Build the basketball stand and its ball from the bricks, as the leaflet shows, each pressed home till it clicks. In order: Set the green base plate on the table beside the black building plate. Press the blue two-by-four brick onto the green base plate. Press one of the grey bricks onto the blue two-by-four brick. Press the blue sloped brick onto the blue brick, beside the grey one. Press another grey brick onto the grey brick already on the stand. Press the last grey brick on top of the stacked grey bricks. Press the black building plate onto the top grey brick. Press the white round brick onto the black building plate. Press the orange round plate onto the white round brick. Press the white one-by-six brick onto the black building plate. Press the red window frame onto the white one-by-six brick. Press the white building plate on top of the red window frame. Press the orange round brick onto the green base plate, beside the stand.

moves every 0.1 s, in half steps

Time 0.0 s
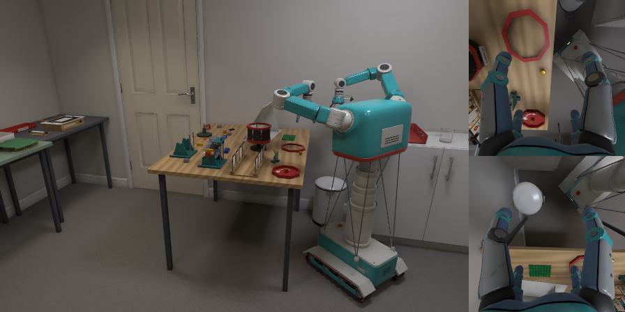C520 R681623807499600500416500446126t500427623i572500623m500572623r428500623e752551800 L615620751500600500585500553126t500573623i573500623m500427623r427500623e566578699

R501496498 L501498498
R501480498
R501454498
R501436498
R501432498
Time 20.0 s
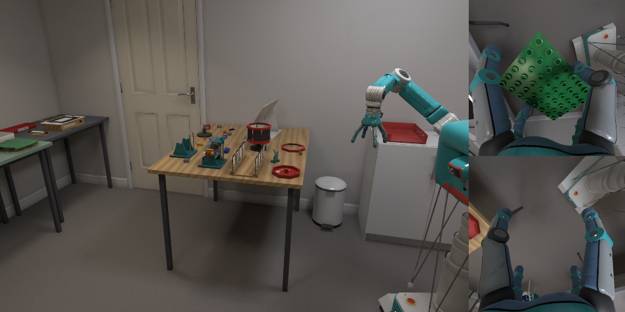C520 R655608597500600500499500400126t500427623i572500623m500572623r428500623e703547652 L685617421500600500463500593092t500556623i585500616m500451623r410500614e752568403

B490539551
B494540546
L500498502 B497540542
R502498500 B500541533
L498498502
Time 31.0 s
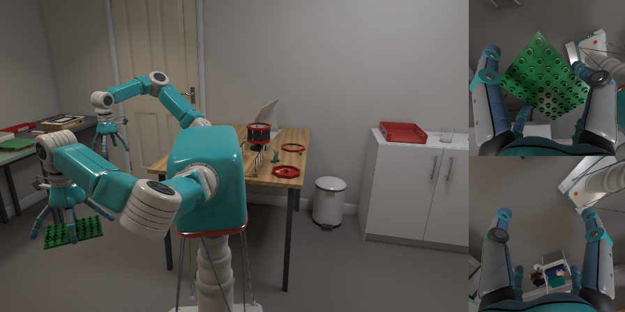C520 R366608569500600500506500400126t500427623i572500623m500572623r428500623e409547627 L401608416500600500456500590092t500556623i585500616m500451623r410500614e461574380

hold
hold
B502500498
B506500495
B509500491
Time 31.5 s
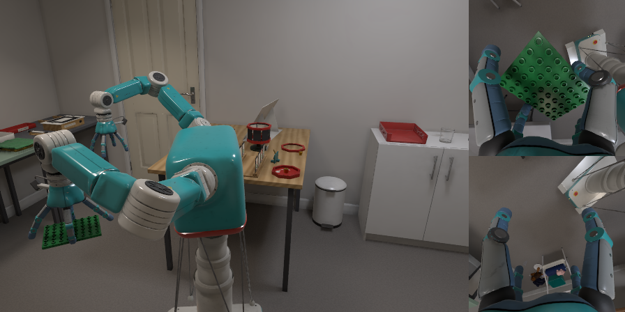C520 R364608569500600500506500400126t500427623i572500623m500572623r428500623e408547627 L400608416500600500456500590092t500556623i585500616m500451623r410500614e460574380

B512500486
B516499480
B519499476
R501498502 L499498503 B523498473
B527497471
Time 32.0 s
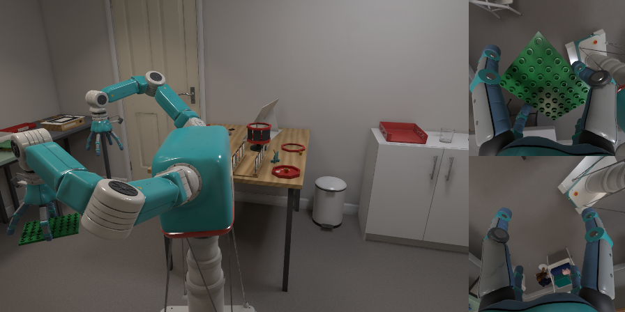C520 R357608575500600500499500400126t500427623i572500623m500572623r428500623e404547629 L382608420500600500462500593092t500556623i585500616m500451623r410500614e443574380

B530496469
B533495470
B536494472
B540493474
B543493475
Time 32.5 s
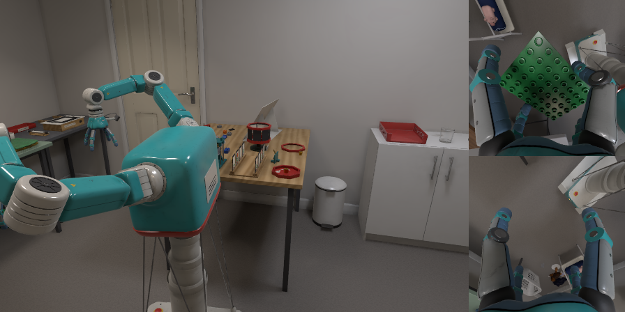C520 R346608591500600500484500401126t500427623i572500623m500572623r428500623e401547637 L348608434500600500477500597092t500556623i585500616m500451623r410500614e403574385

B545492476
B548492477
B551491477
B553491474
B555490471
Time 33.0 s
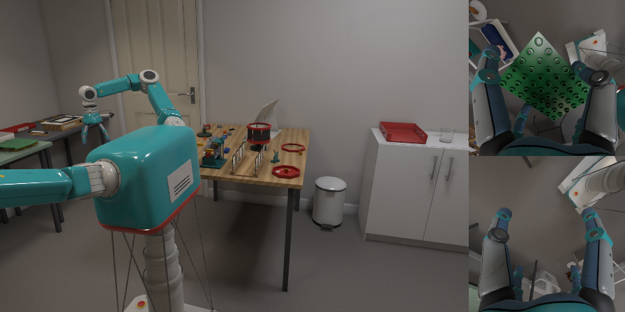C520 R332608613500600500468500405126t500427623i572500623m500572623r428500623e394547648 L306608457500600500494500600092t500556623i585500616m500451623r410500614e353574400

B558489470
B560488468
B562488465
R502498501 B564487464
B567486463
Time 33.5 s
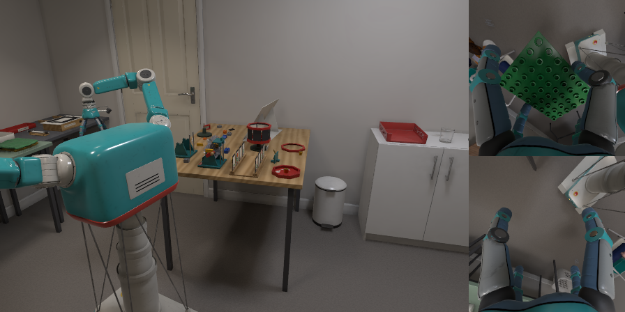C520 R318608641500600500449500414126t500427623i572500623m500572623r428500623e387547663 L262608494500600500514500599092t500556623i585500616m500451623r410500614e297574427

B569485461
B571484459
B573483459
B575482458
B576481457
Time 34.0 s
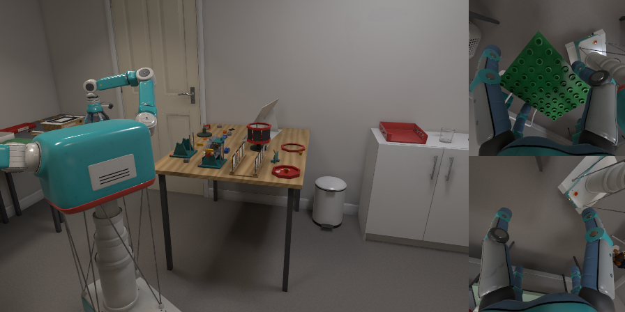C520 R310608675500600500431500428126t500427623i572500623m500572623r428500623e382547681 L222608545500600500536500593092t500556623i585500616m500451623r410500614e242574472

B578480456
B579480456
B580479455
L501498502 B581478454
B581478455
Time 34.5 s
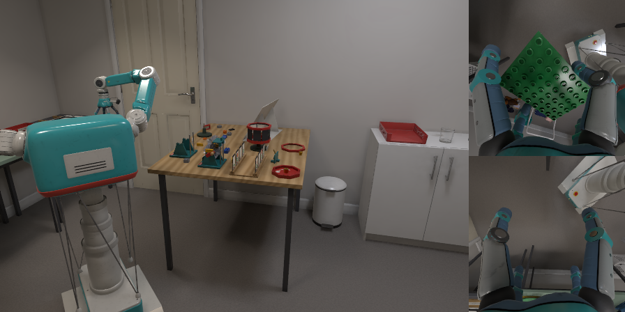C520 R310608714500600500415500447126t500427623i572500623m500572623r428500623e381547701 L193608609500600500558500582092t500556623i585500616m500451623r410500614e194574533

B580477455
R502498500 B580476455
B579475456
B578474455
B577473456
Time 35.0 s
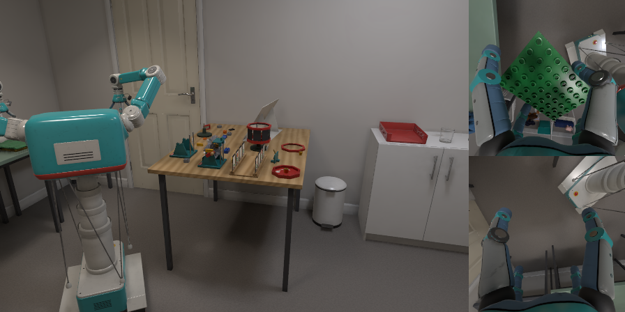C520 R319608751500600500405500469126t500427623i572500623m500572623r428500623e385547722 L179608679500600500576500565092t500556623i585500616m500451623r410500614e162574605

B576472458
B575471459
B574471460
B571470461
B569469461
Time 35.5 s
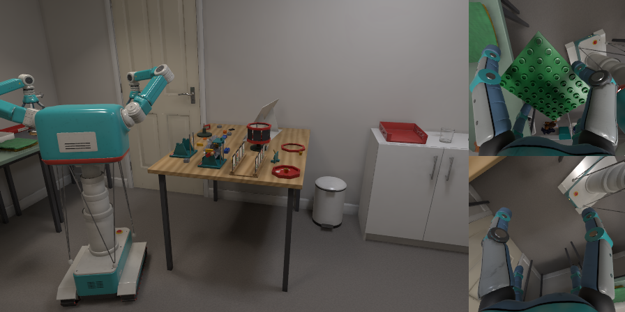C520 R336608785500600500400500492126t500427623i572500623m500572623r428500623e393547741 L183608747500600500589500545092t500556623i585500616m500451623r410500614e149574679

B568468464
B566467465
B563466466
B561465468
B558464471
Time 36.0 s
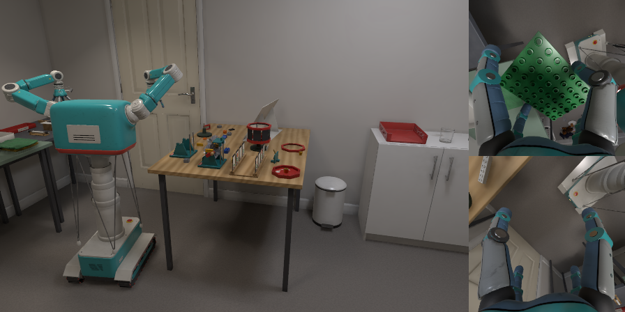C520 R357608810500600500401500513126t500427623i572500623m500572623r428500623e404547756 L199608805500600500597500526092t500556623i585500616m500451623r410500614e152574747

B556463473
B553462475
B550462477
B547461480
B544460483
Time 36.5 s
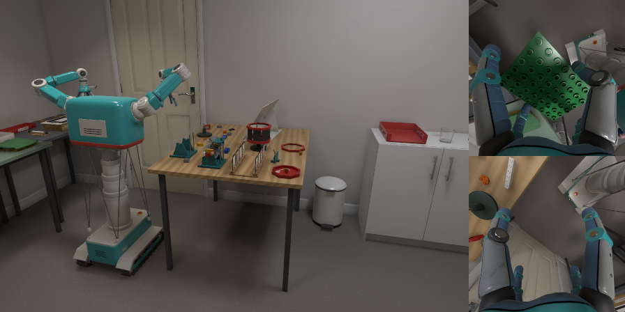C520 R377608828500600500405500530126t500427623i572500623m500572623r428500623e415547766 L221608849500600500600500509092t500556623i585500616m500451623r410500614e165574801

B541459485
B538458487
L499496496 B536457489
B534457493
B532456496
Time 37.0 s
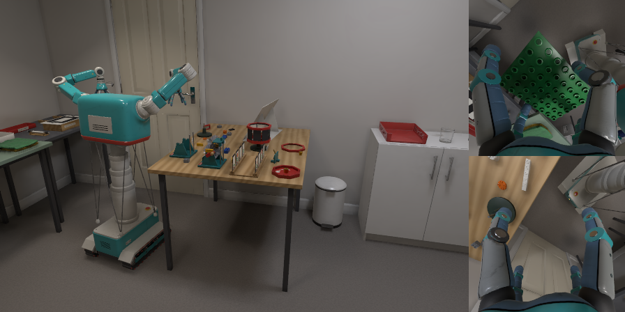C520 R393608838500600500409500541126t500427623i572500623m500572623r428500623e423547772 L241608878500600500600500497092t500556623i585500616m500451623r410500614e180574838

B529456498
B527455501
B525454504
R498496499 B522454507
B519454510
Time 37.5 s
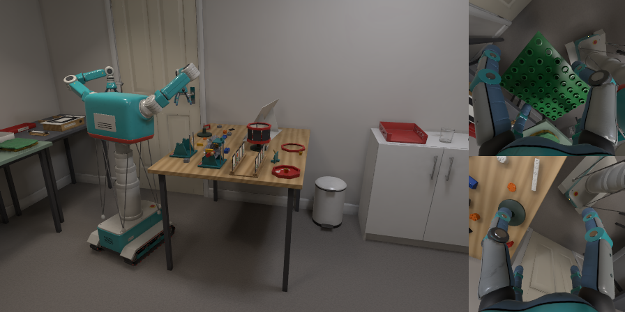C520 R403608842500600500412500547126t500427623i572500623m500572623r428500623e428547774 L254608892500600500599500490092t500556623i585500616m500451623r410500614e191574858

B516453513
B512453516
hold
hold
hold
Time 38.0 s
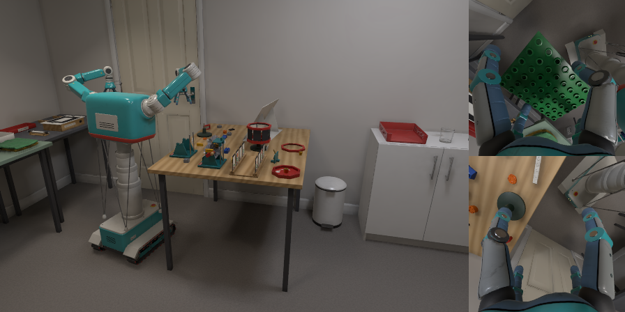C520 R401608847500600500410500544126t500427623i572500623m500572623r428500623e430547781 L250608891500600500600500494092t500556623i585500616m500451623r410500614e190574857

hold
hold
hold
hold
hold
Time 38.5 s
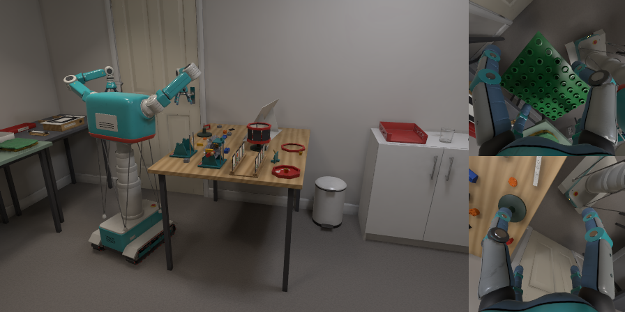C520 R402608846500600500411500545126t500427623i572500623m500572623r428500623e430547779 L252608892500600500600500492092t500556623i585500616m500451623r410500614e191574859

hold
hold
L529488492 B500500500
L560478486
L590470479
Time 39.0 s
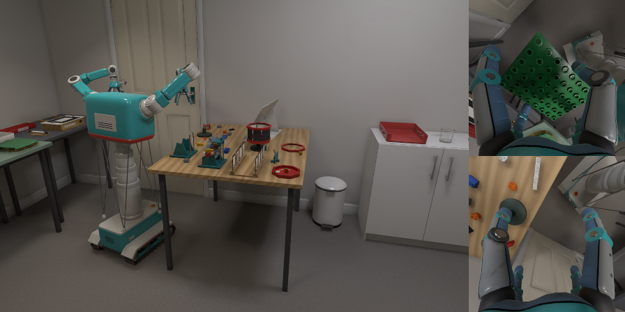C520 R403608843500600501412500547126t500427623i572500623m500572623r428500623e429547776 L262605890500600501600500491092t500556623i585500616m500451623r410500614e196576866

R495500506500498500500 L597466478498498499500e576496568
R494500511 L586470480498498499500e570474547
R497494498 L569470477e561472533
R500494490 L541482487e539486521
R504498495 L518496499500502500500
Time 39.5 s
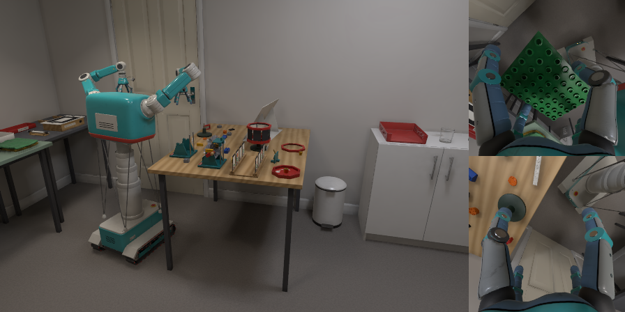C520 R402608846500600500411500545126t500427623i572500623m500572623r428500623e430547779 L279599887500600500600500493092t500556623i585500616m500451623r410500614e212572877

R502498497
R499496494500502500500
hold
L498496499
R500498500
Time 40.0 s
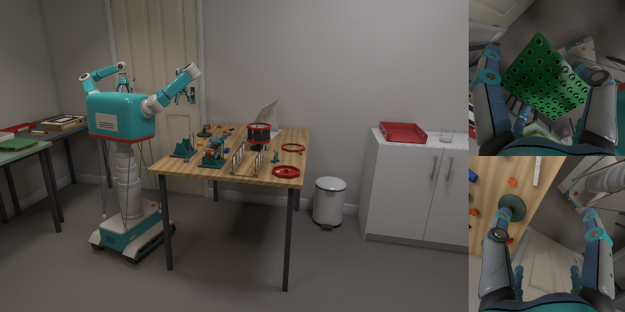C520 R402608846500600500411500545126t500427623i572500623m500572623r428500623e430547779 L279600887500600500600500492092t500556623i585500616m500451623r410500614e212572878

B500500495
B500500487
B500500475
L501496498 B500499464
R501498496 B500498457
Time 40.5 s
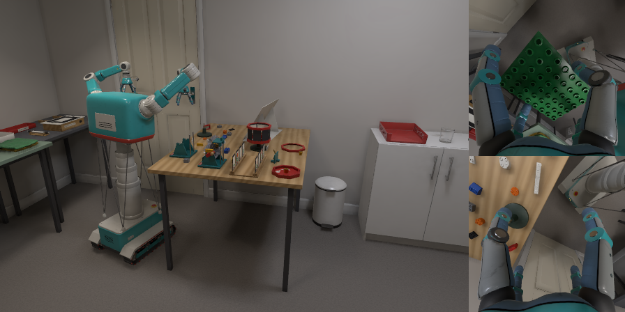C520 R407608839500600500415500552126t500427623i572500623m500572623r428500623e430547772 L287599889500600500599500485092t500556623i585500616m500451623r410500614e218572884

L503498500 B500497451
B500496443
B500494437
R501496498 B500492433
B501489428
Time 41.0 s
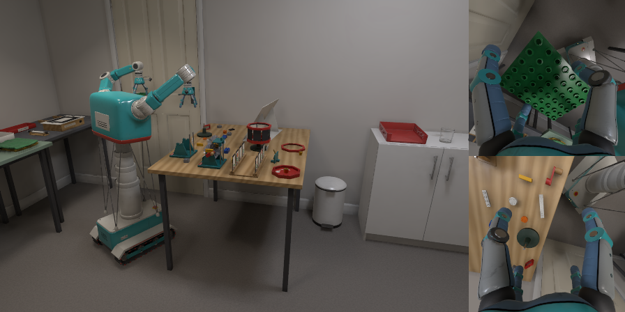C520 R417608816500600500428500570126t500427623i572500623m500572623r428500623e425547747 L312599892500600500593500463092t500556623i585500616m500451623r410500614e243572901

L500498500 B501487423
L503498499 B502485422
B503482421
R500498498 B503480423
B503477431
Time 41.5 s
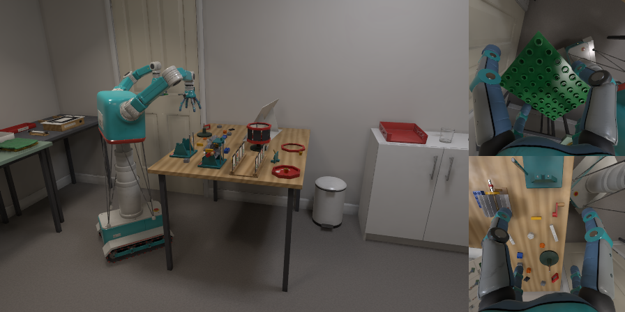C520 R424608782500600500453500588126t500427623i572500623m500572623r428500623e410547714 L348600887500600500577500436092t500556623i585500616m500451623r410500614e284572917

B502475434
B502472435
B502470438
B502468443
B501465455
